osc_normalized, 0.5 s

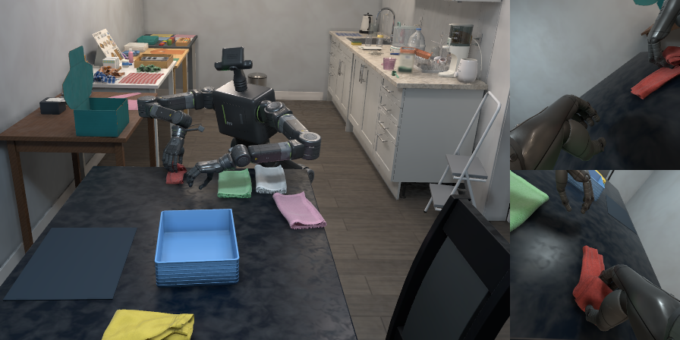R 500 -5 781, -3 -1 -100, 91 41 -3, 32, tips 16 28 122, 20 73 124, 4 77 124, -13 77 122, -28 79 109. L 613 238 807, 34 -30 -89, -66 60 -45, 30, tips 15 -24 124, 21 -69 125, 4 -69 125, -12 -69 122, -28 -71 109. Base. Camera 1905 1647 1632, -71 -60 -37, -65 76 2

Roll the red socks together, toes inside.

[0.053, 0.024, 0.040, -0.185, 0.401, 0.001, 0.81, 0.003, 0.028, -0.004, 0.001, -0.044, -0.005, 0.000, -0.051, 0.000, 0.000, -0.066, 0.000, 0.001, -0.062, 0.000, 0.000, 0.000, 0.000, 0.000, 0.000, 0.000, 0.38, 0.000, 0.000, 0.000, 0.000, 0.000, 0.000, 0.000, 0.000, 0.000, 0.000, 0.000, 0.000, 0.000, 0.000, 0.000, 0.000, 0.000, 0.000]
